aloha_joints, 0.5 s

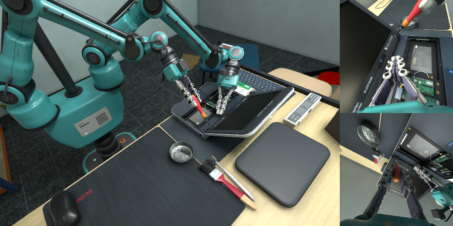R joints -59 39 127 -39 68 49, 513 322 146, 69 1 -72, -22 96 -20, 20. L joints 44 59 138 54 106 78, 565 421 51, 34 -75 -57, -91 -41 0, 0. Torso joints 162. Camera 876 -50 620, -58 40 -71, 65 75 -11
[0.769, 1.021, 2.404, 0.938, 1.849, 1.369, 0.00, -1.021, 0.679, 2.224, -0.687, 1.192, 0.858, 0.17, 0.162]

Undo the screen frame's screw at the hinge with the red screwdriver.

[0.767, 1.023, 2.406, 0.932, 1.848, 1.369, 0.00, -1.017, 0.673, 2.220, -0.678, 1.191, 1.996, 0.00, 0.162]
